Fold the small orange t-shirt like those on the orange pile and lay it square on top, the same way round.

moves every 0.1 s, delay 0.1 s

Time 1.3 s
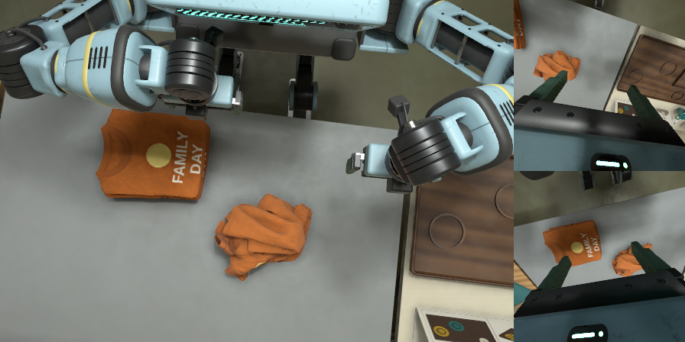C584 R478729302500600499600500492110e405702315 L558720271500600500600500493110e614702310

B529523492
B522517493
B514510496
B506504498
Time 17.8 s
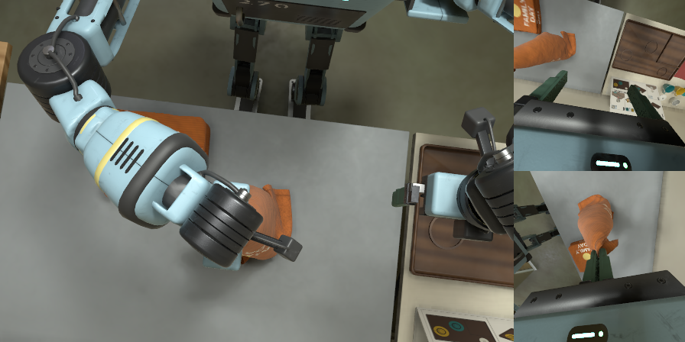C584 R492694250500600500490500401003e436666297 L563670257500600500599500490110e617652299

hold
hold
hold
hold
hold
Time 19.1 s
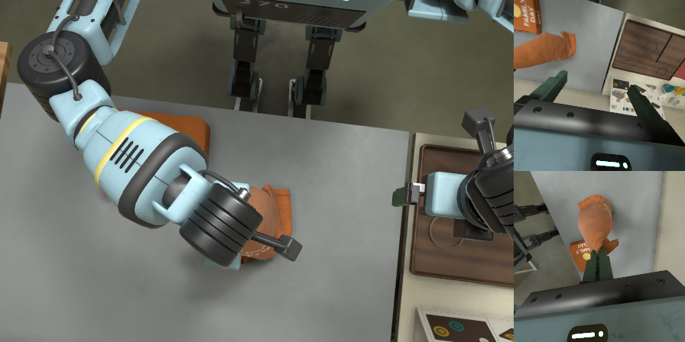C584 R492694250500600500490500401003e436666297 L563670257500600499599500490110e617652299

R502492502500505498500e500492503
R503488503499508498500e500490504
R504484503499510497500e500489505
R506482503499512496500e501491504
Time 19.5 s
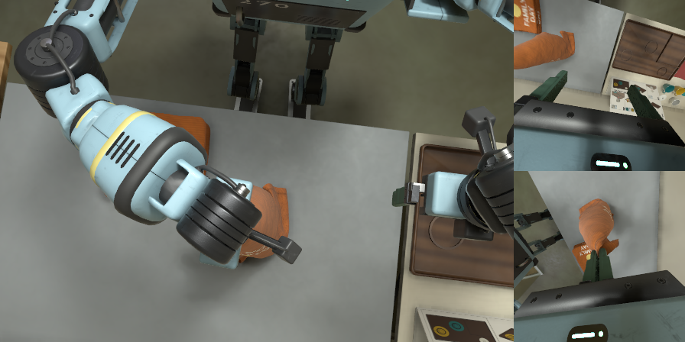C584 R493690251503600499481500402003e436663298 L563670257500600499599500490110e617652299

R506479503499514496500e501490505
R506478504499515495500
R506479504499515495500
R505478504499515495500
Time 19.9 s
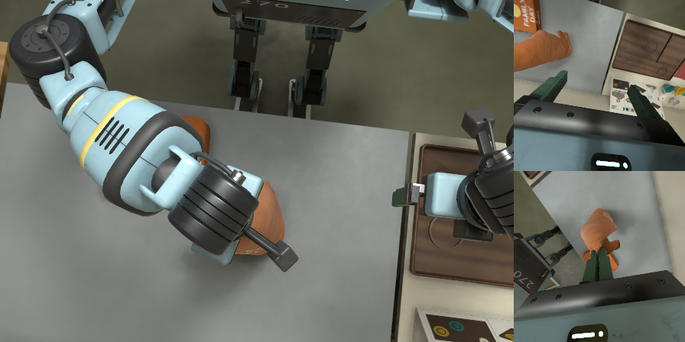C584 R495681252510600497461501408003e436659300 L563670257500600500600500490110e617652299

R506479504499515496500
R505481503499515496500
R505482503499515495500
R505482503499515495500
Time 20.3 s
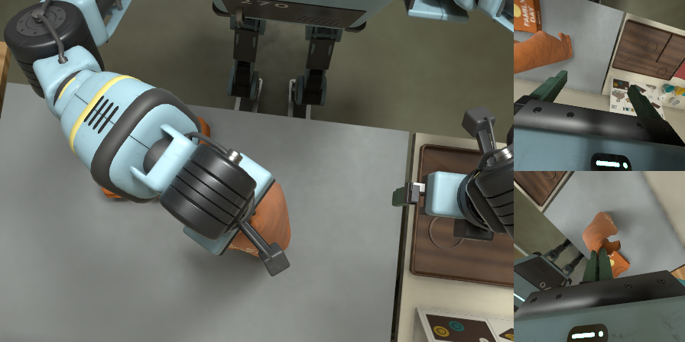C584 R498673254515599493441503419003e437654303 L563670257500600499600500490110e617652299

R505483503499515495500
R504485502499514496500
R503486502499514496500
R504488502499515495500
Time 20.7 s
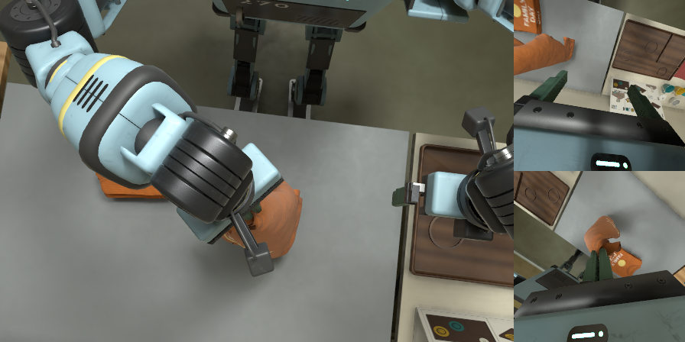C584 R499666255520597488425507434003e437651305 L563670257500600499599500490110e617652299

R504490502499515495500
R503491502499515495500
R502493502500515495500
R501494502502514495500
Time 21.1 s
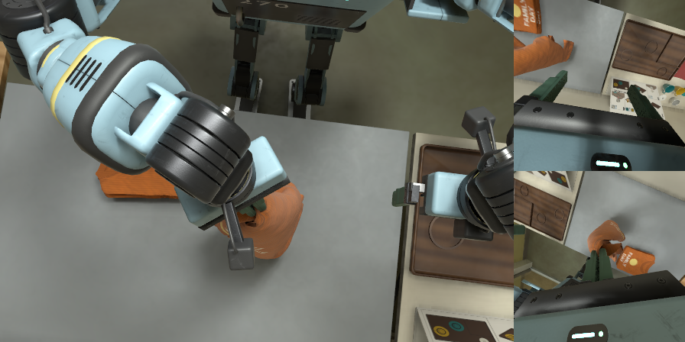C584 R501661256524595481413512453003e435648307 L563670257500600499599500490110e617652299

R502495502503514495500
R502496502504514495500
R502496502504514495500
R501496502504514495500
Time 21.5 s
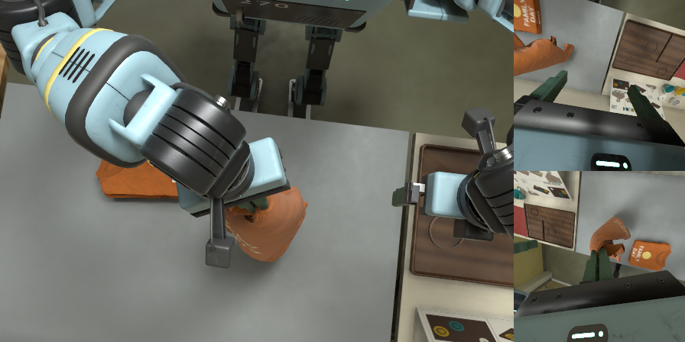C584 R502659257527594481406521473003e434647308 L563670257500600499599500490110e617652299

R502496502504514495500
R502496502504514495500
R502496502504514495500
R501496502504514495500
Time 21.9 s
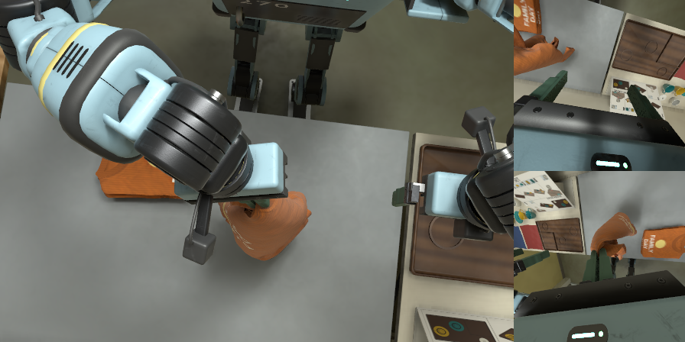C584 R502658258530593481405529495003e433646309 L563670257500600499599500490110e617652299

R501496502504514495500
R501497502504514495500
R502497502504514495500
R502497501504514495500
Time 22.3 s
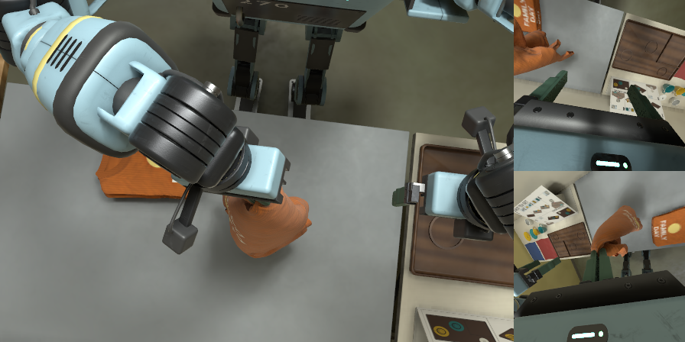C584 R503656259533592480408536517003e432646310 L563670257500600499599500490110e617652299

R501497501504514495500
R501497502504514495500
R501497502504514495500
R501497501504514495500
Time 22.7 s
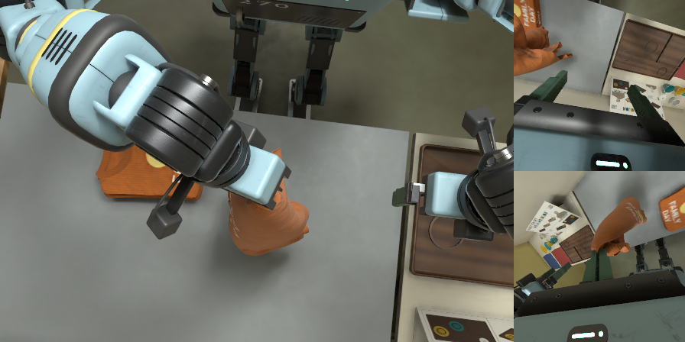C584 R504655259535591478417541538003e431645311 L563670257500600499600500490110e617652299

R501497501504514495500e497494506
R501498501504514495500
R501498501504515495500
R501499501504514495500
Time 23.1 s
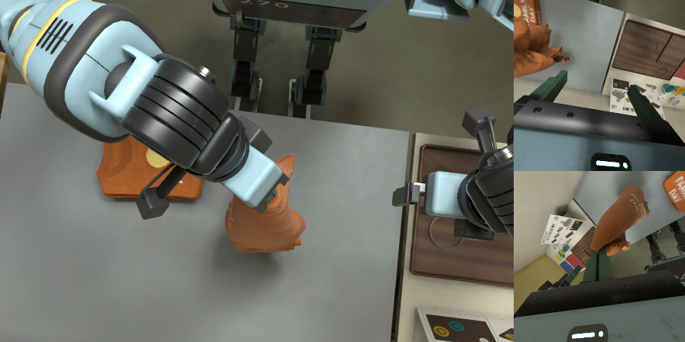C584 R504654260537590476431544558003e429643313 L563670257500600499599500490110e617651299

R501497501504514495500
R500498501504514495500 L500500500
R500498501504514495500
R500499500504514495500
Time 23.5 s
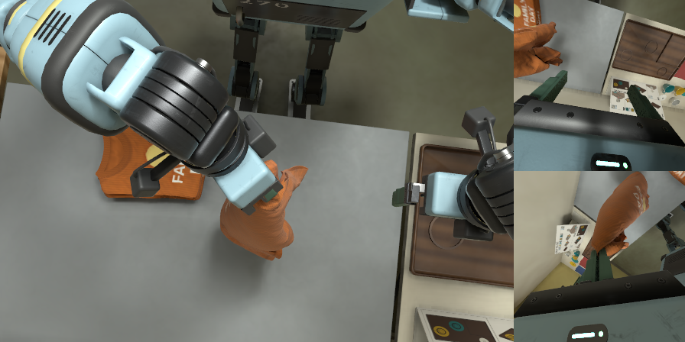C584 R504653260538588473449544573003e428642315 L563670257500600499599500490110e617651299

R501499500504514495500
R501499500504514495500
R500498500504514495500
R500499500503513496500
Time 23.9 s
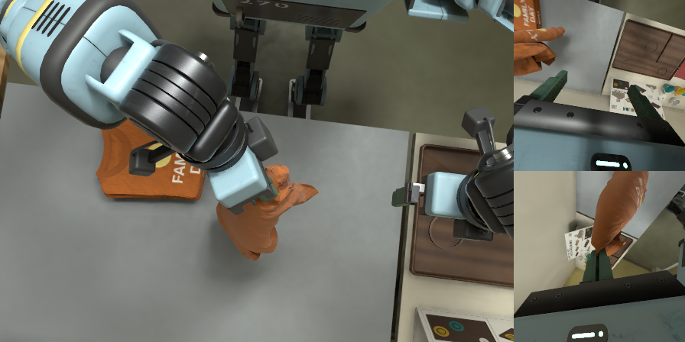C584 R505653260539587471469543585003e427641317 L563670257500600499599500490110e617652299

R500500500503511497500
R500499500502508497500
R500499500501505498500
R500500500501503499500
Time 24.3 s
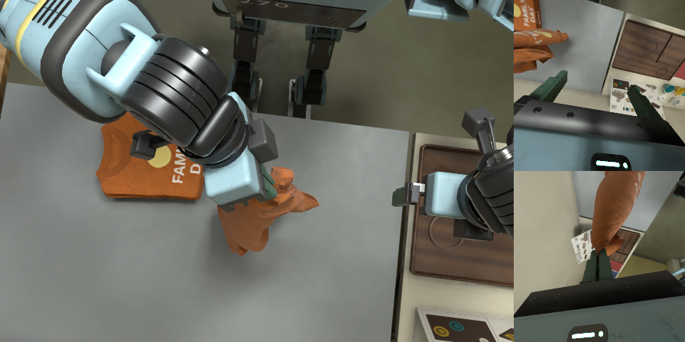C584 R505653260539586468484541590003e426639318 L563670257500600499600500490110e617652299

hold
hold
hold
hold
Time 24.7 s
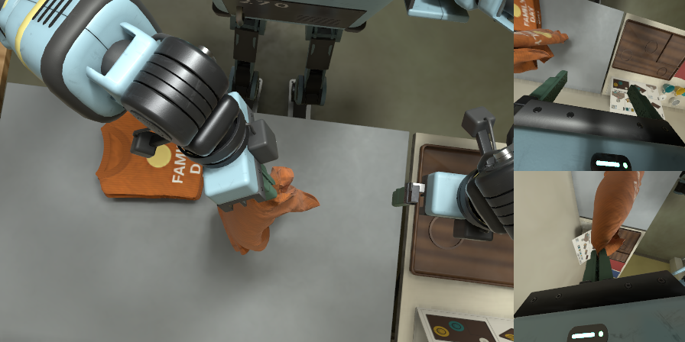C584 R505653260539586468486540591003e426639318 L563670257500600499600500490110e617652299

hold
hold
hold
hold
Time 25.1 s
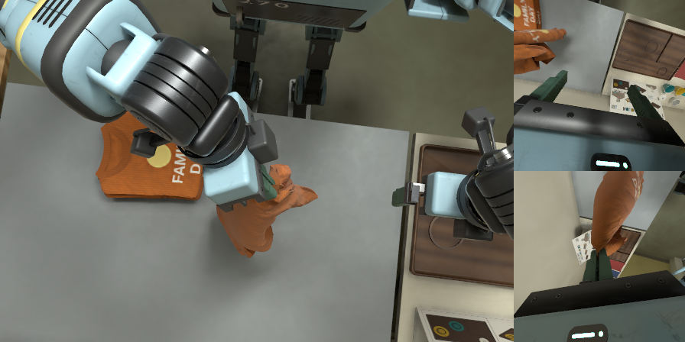C584 R505653260539586468486540591003e426639318 L563670257500600499599500490110e617652299

hold
hold
hold
hold
hold
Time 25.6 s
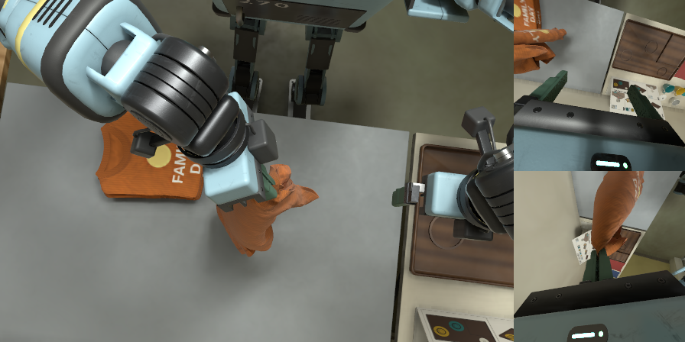C584 R505653260539586468486540591003e426639318 L563670257500600499599500490110e617652299

hold
hold
hold
hold
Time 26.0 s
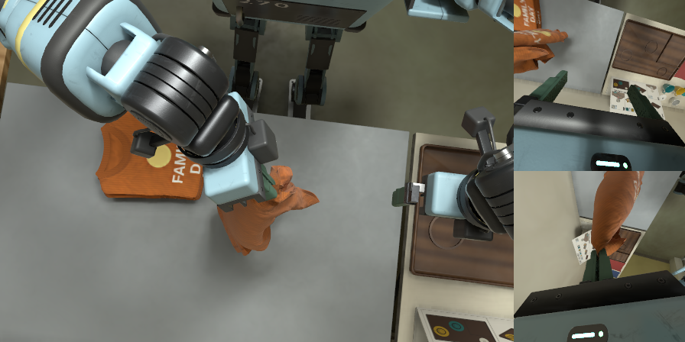C584 R505653260539586468486540591003e426639318 L563670257500600499599500490110e617652299

hold
L499501501501499502500
L498503501502497503497e503499503
L497505502504495505500e504495506
L495506503505493507494e506497506
R500499500 L494506503505492509500e508503503
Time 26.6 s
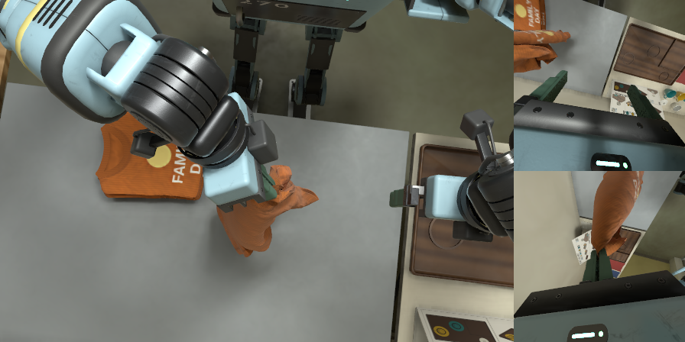C584 R505653260539586468486540591003e426640318 L562672257495600503600505494110e618651300

L494509503506491510497e510508501
L494509503507491510500
L494507504507491510500
L493508504507491510500
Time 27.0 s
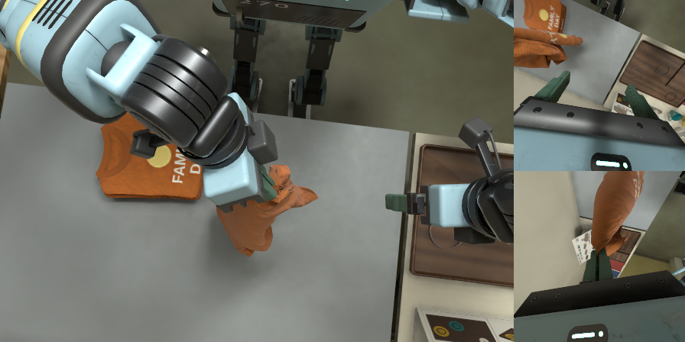C584 R505653260539586468486540591003e426639318 L560675259480598510598519508102e622653301

L493508504506491510495
L493508503506490511500
L494508503507490511497
L494507503507491510500
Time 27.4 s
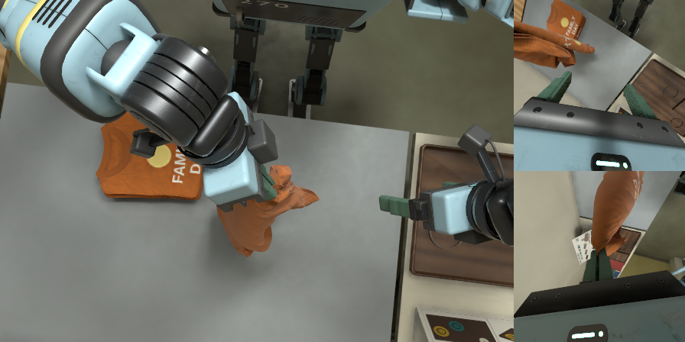C584 R505653260539586468486540591003e426639318 L557679260463592515591532524097e627659301

L494507503506491510497
L493507503506491510500
L494507502507491510500
L494507502507491510500
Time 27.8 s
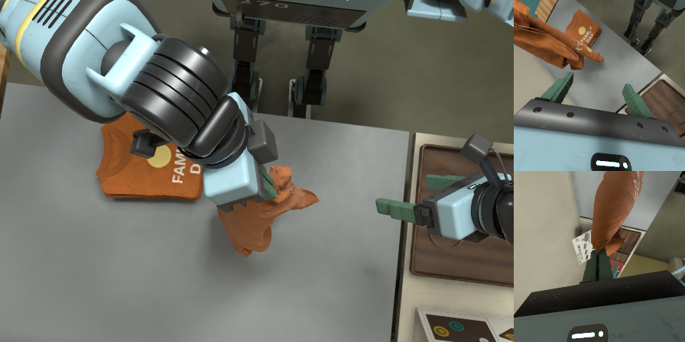C584 R505653260539586468486540591003e426639318 L554682262448583517581543540091e633664303

L494507502506491510495
L494507502506491510500
L494507502507491511497e513510509
L494507502507491511500e514511511
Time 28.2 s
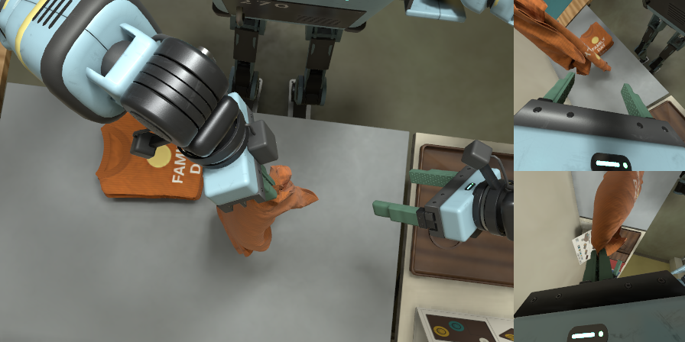C584 R505653260539586468486540591003e426639318 L551685262433573516567549555086e638670305

L494506501506491510497
L494506501506490510500
L495508501507490510500
L495507501507491510500
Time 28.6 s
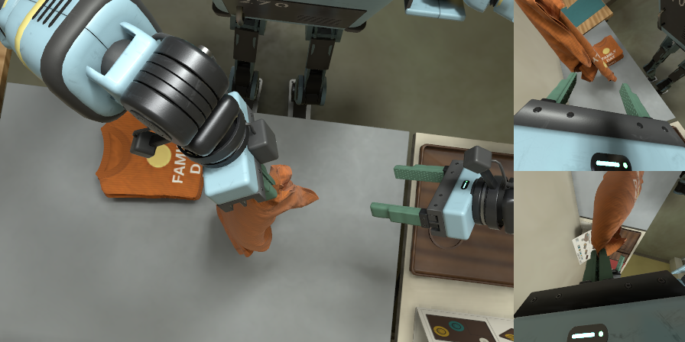C584 R505653260539586468486540591003e426639318 L548688263420559512550553569080e643675309

L495506501507491510495
L495506501506491510500
L495507501506491510497
L495507501506491510500
